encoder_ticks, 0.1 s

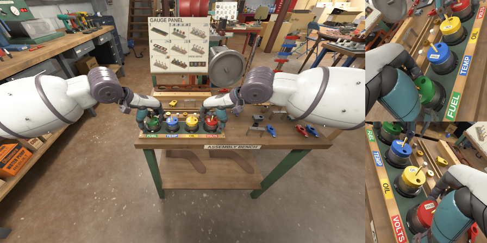R joints 122 57 -90 120 72 -53 23, 691 -124 38, 1 0 -100, 71 70 1, 47, tips 22 12 153, 22 103 154, 8 54 93. L joints 107 57 -72 120 71 -61 18, 691 134 36, 0 1 -100, -71 71 0, 42, tips 21 -15 153, 21 -101 154, 9 -55 87. Torso joints 274. Base. Head 0 43. Camera 262 0 448, 73 0 -68, 0 -100 0
3433,2702,1025,3413,2868,1447,2305,47,22,12,153,22,103,154,8,54,93,3264,2697,1228,3410,2851,1354,2249,42,21,-15,153,21,-101,154,9,-55,87,274,0,0,2048,2049,2537

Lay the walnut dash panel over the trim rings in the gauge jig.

3445,2705,1039,3414,2893,1436,2298,47,22,11,153,22,104,154,8,55,93,3284,2696,1245,3413,2876,1329,2249,30,21,-25,153,22,-92,154,9,-55,93,274,0,0,2048,2049,2537
